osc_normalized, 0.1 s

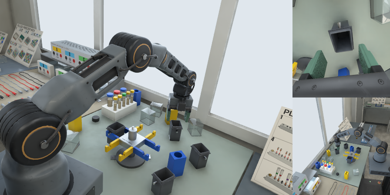R 621 -180 118, -1 1 -100, 46 -89 -1, 70. Base. Camera -191 -369 591, 83 35 -43, 43 -90 9

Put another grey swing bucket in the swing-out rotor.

[0.005, -0.008, 0.003, 0.000, 0.000, 0.000, -0.49, 0.000, 0.000, 0.000]
